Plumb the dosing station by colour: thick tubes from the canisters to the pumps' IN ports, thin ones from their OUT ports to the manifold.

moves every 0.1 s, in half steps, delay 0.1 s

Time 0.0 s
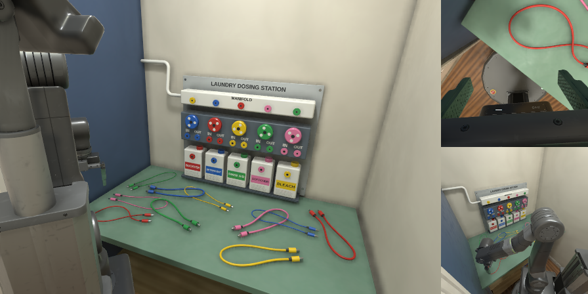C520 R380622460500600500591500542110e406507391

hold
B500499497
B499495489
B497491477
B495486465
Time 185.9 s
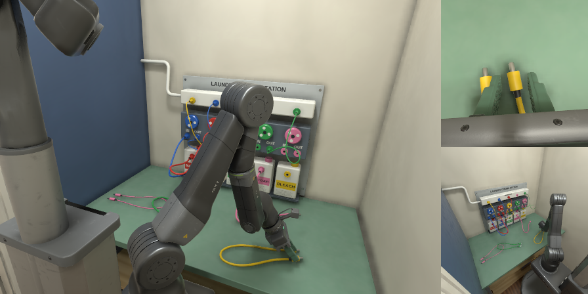C520 R574660420561579493488500401033e521527403

R503518501500500500467
R500508500
hold
hold
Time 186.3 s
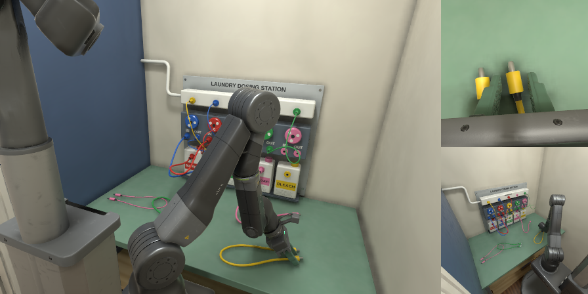C520 R575662420561579493488500401033e524529404

R497498499
hold
hold
hold
R497472499
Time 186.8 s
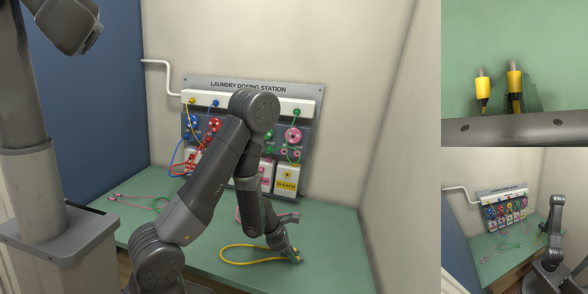C520 R575662420561579493488500401016e524529404

R498440501
R492408507499496498500
R486386517500490496500
R480376525499486494500
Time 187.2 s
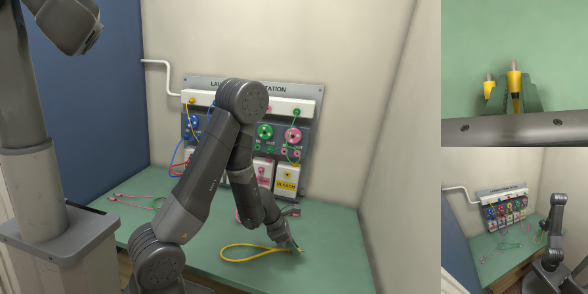C520 R574648421562578494490500400016e506518398

R477374529499484494500
R476376531499482494500
R475376532500480496500
R475376532500480496500
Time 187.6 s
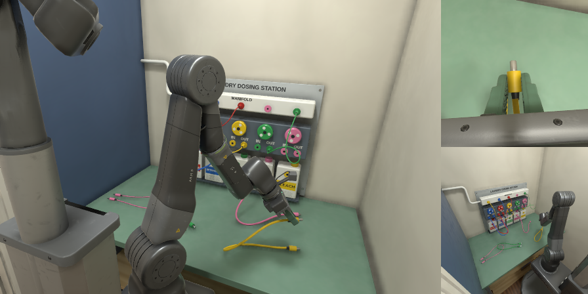C520 R570620428566575503504500400016e481509386

R475378532499480498500
R476378531498480501500
R477378533499480503500
R477378533498478505500
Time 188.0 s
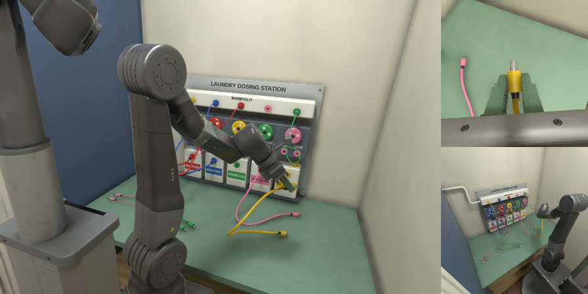C520 R564593435565575513519500402016e466507371

R477378533498476508500
R475378534496472509500
R476388536496468509500
R485434538496458509500
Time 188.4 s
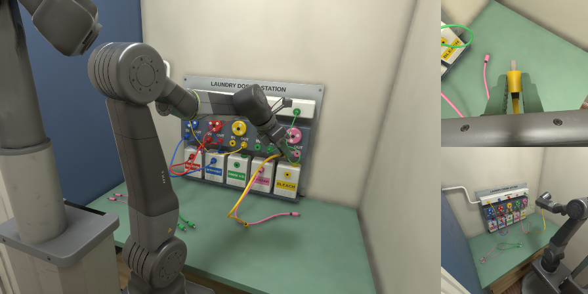C520 R559566442557579523538500407016e461507365

R495492540494450510500
R506558536495452507500
R514604529496458505500
R516624525497464502500
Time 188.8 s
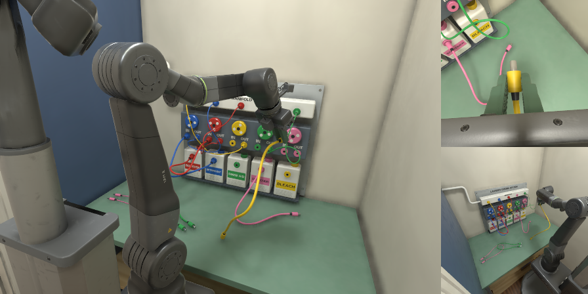C520 R559569450542583538567500426016e465507371

R517628523497468502500
R517626523497468502500
R518624524497468502500
R518622529497470502500
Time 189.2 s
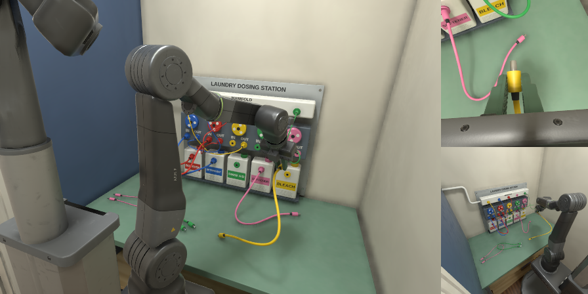C520 R563597456530584545583500445016e478508384

R521618538497470502500
R529598560498474501500
R534572582500482500500
R537542600
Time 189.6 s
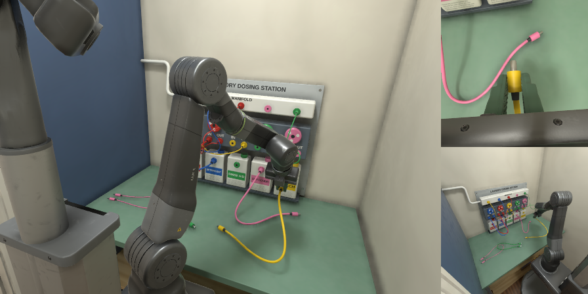C520 R569621467519585548593501463016e496515402

R540522613499498498500
R542512616
R538510609
R528506583
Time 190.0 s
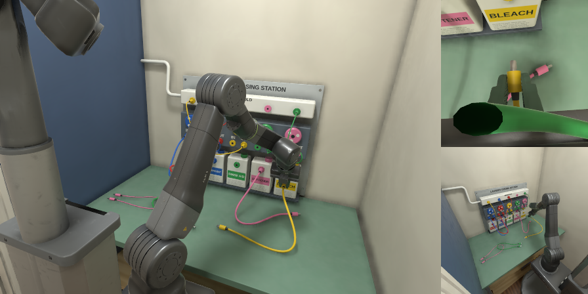C520 R578627491518586548594500465016e507526418

R518502554502500499500
R507498526
hold
hold
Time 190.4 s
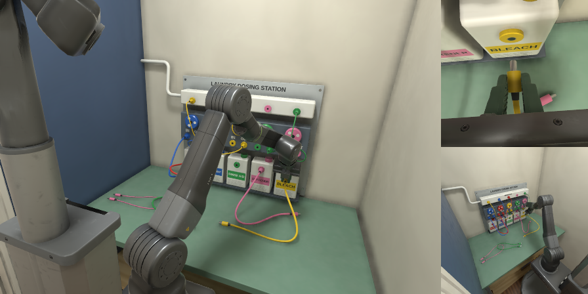C520 R582628502518585549594500465016e509529423

hold
hold
hold
hold
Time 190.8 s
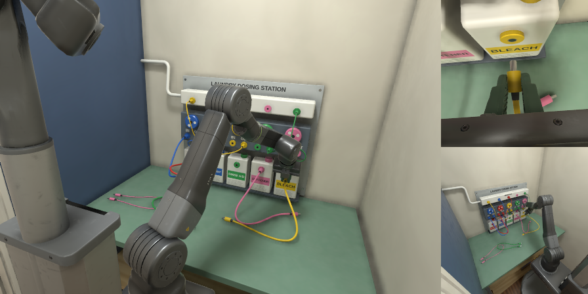C520 R582628502518585549594500465016e509529423

R502496508
R507496517498500501500
R508496523
R508494523
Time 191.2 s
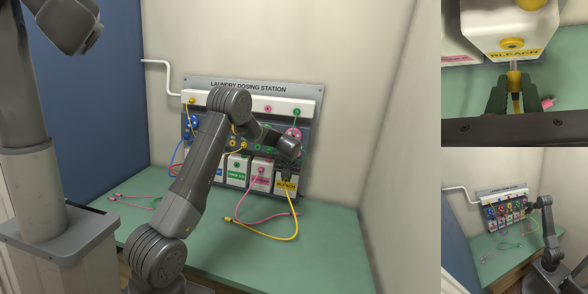C520 R583628505518586548594500465016e510531425

R505496518
R505498513
R505496513
R501498511
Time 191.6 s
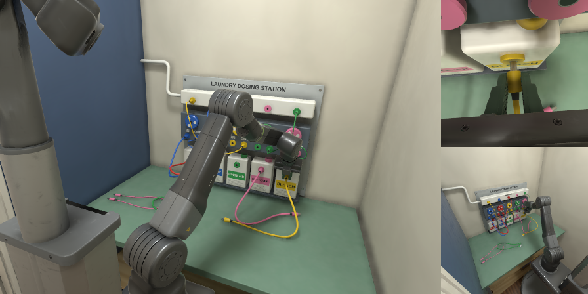C520 R585628508518586548594500465016e511533428

R502498508
hold
hold
hold
R505500513
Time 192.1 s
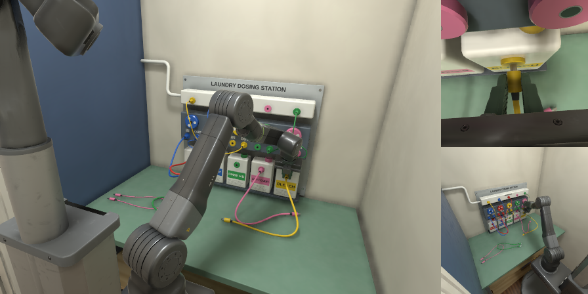C520 R585628509517586548594500465016e511534428

R508500523503502498500
R509500529505502497500
R513500536507500496500
R512500534
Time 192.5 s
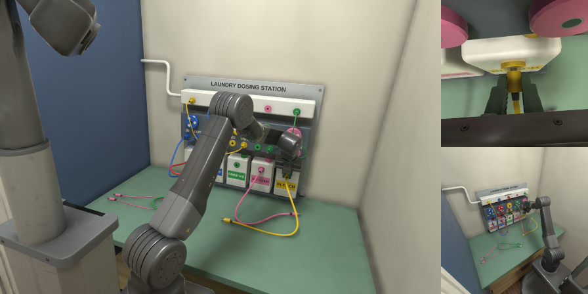C520 R586628511518586548593501464016e512536430

R509500525
R505500513503502496500
R500498500501502497500
R497498495
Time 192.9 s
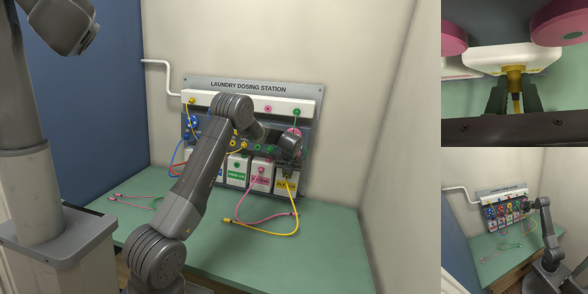C520 R586628511518586547594500465016e512535429

R496500493502500499514
hold
hold
hold
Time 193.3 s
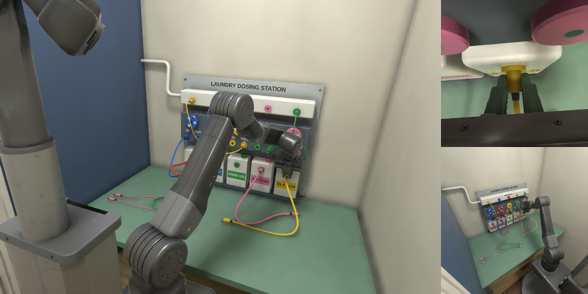C520 R586628511518586548594500465030e512534429

R498496497
hold
hold
R497498499
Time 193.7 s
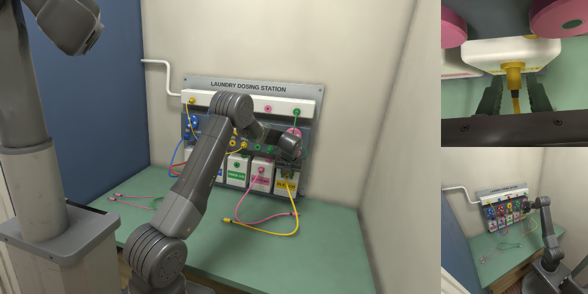C520 R586628510518586548594500465030e512534429

hold
R495494496
R492480482
R484462463
R474452446498506501500
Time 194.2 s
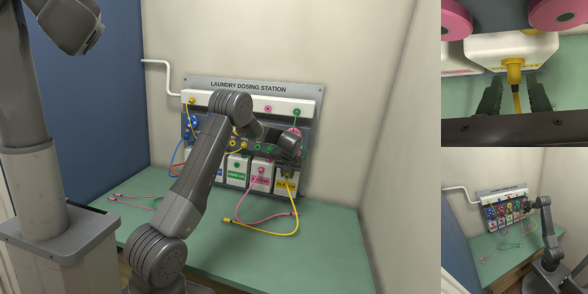C520 R584624506518586548594500465030e509531425

R466452434498516501500
R458468432498530501500
R452484435497544499500
R457502446499552498500
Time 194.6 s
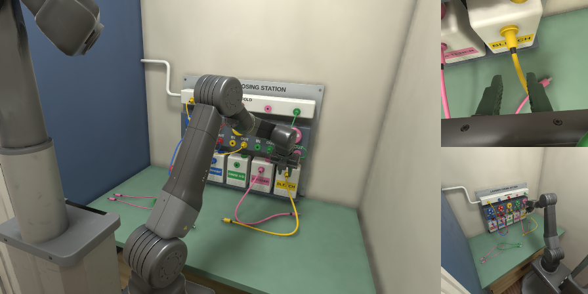C520 R576617492527587542584500445030e498521414

R463514459502552499500
R471520468503548498500
R477522474504546495500
R481526478503544494500
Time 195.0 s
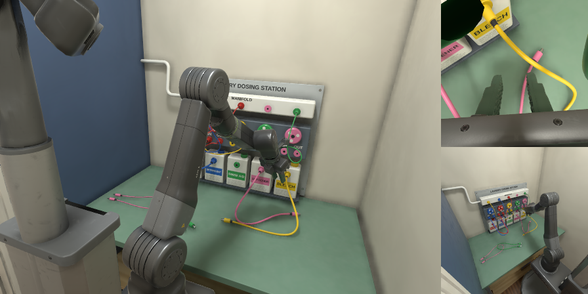C520 R569621485543585531558500419030e492518413

R483528482505542493500
R488532486506542490500
R493538492507540487500
R501550497505540484500
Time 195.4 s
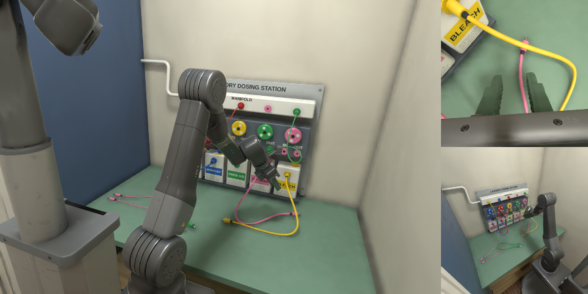C520 R567628482556581518531500405030e492520418

R509560504505540481500
R525568511504534479500
R539570513504526482500
R556566510502516492500
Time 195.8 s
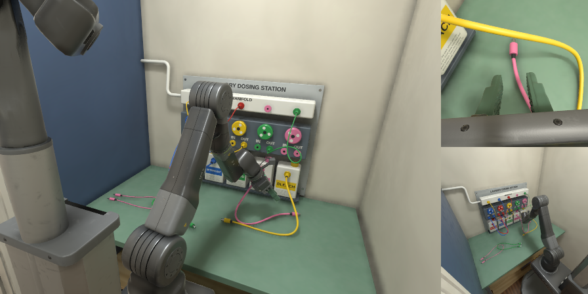C520 R572643484570571503506499400030e500532433

R564556508502508499500
R557542503
R542528502501500502500
R523512501
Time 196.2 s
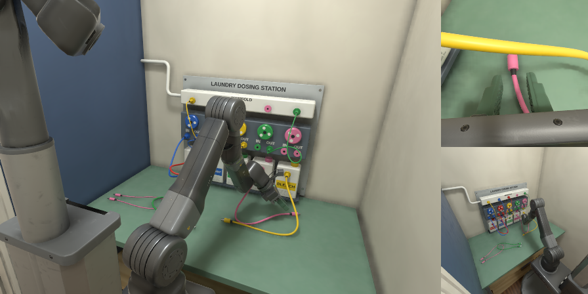C520 R584653485570572501502500400030e509541439

hold
hold
hold
R513504499499500503500
R528512501500498504500
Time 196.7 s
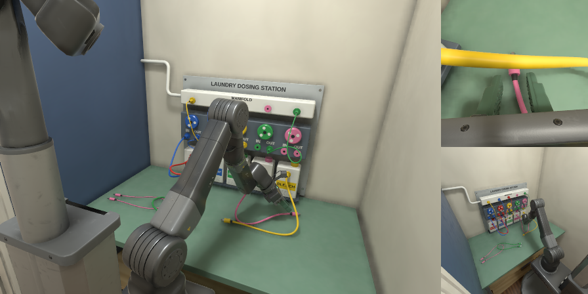C520 R585654486569572501502500400030e511542439

R532524500500498504500
R528530501
R519528501501500502500
R508522498501500502470
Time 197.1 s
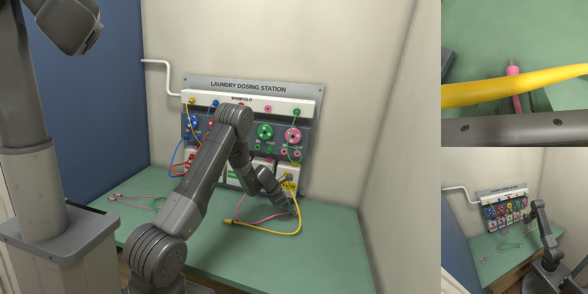C520 R592660486567574502503500400030e516547441

R501510497
hold
hold
hold
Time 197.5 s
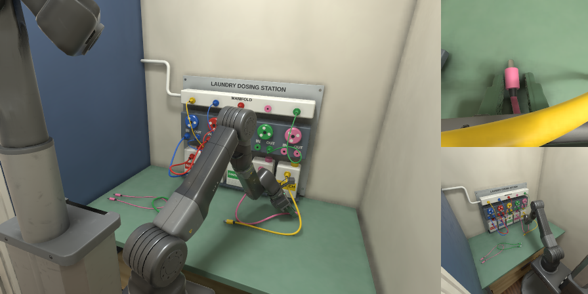C520 R593662486567574502503500400016e517548441

hold
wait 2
R484478500
R467456498
R454442496
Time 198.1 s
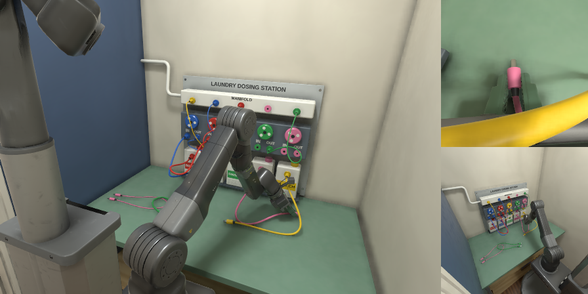C520 R591659486567574502503500400016e514544439

R449438494
R449438491500498500500
R454448480499492503500
R478468444497480511500
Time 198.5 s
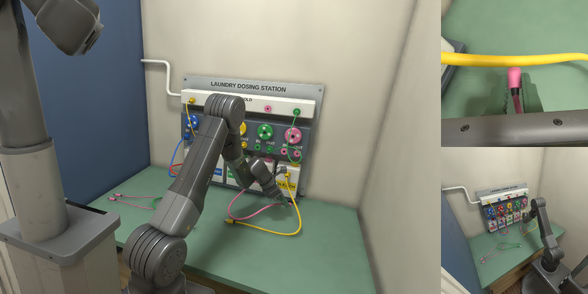C520 R580646484567574503505500400016e504534433

R497484408496470518500
R500478388497464520500
R491460388497464515500
R480444410498468508500
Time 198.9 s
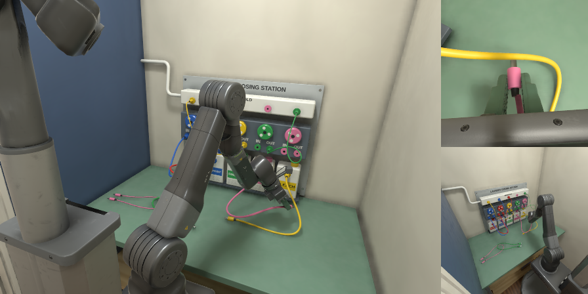C520 R578641465555582516528500404016e503521413

R471434436497472504500
R467422466498470501500
R466414492501466497500
R465412510503462494500
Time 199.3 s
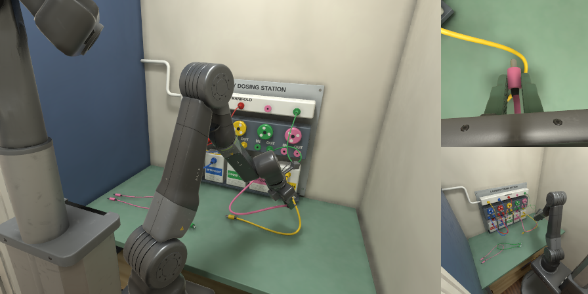C520 R573625453548583528549501413016e489512397

R465412519506458490500
R467412523508456489500
R468412525509456491500
R471414530510452492500
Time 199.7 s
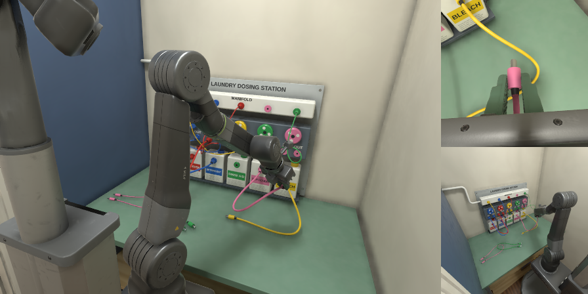C520 R566606457543577546573500432016e477508384

R476418539510450494500
R493442566510456494500
R511472594509466495500
R529508610503480498500
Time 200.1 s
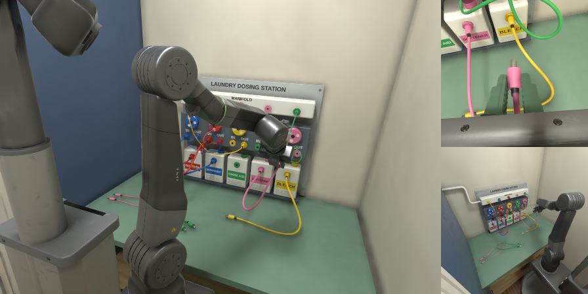C520 R563591469529571564591500459016e479508385

R538530614
R541538615
R539536607
R531526581502500499500
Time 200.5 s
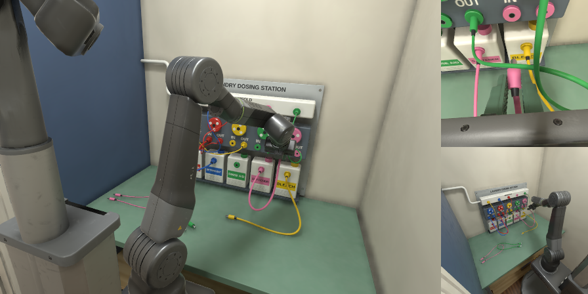C520 R571597494525571566594500465016e493515404

R520514553
R508504523
hold
R499500498
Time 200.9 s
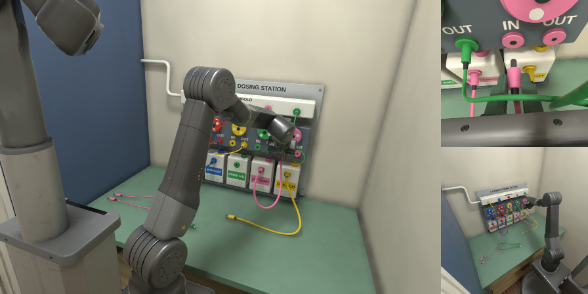C520 R575600504525570567594500465016e496518409

hold
hold
hold
hold
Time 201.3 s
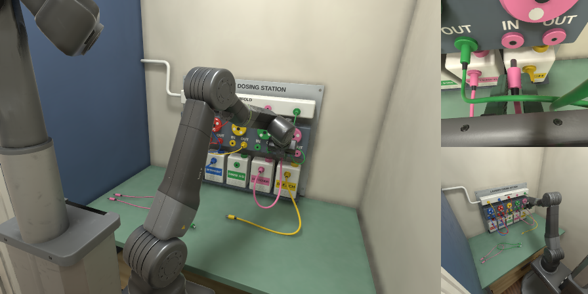C520 R575600504525570567594500465016e496518409

R502496508498500501500
R506494519
R508496523
R507496521
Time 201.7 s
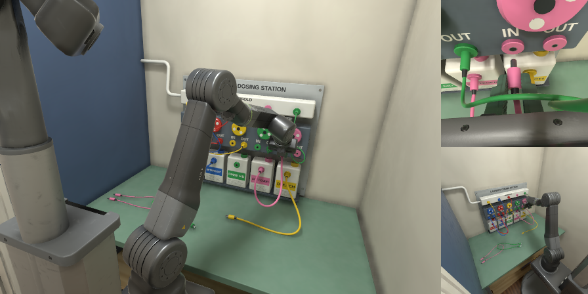C520 R576599507525571566594500465016e498519412

R506496519
R504498516
R502498512
R504498511
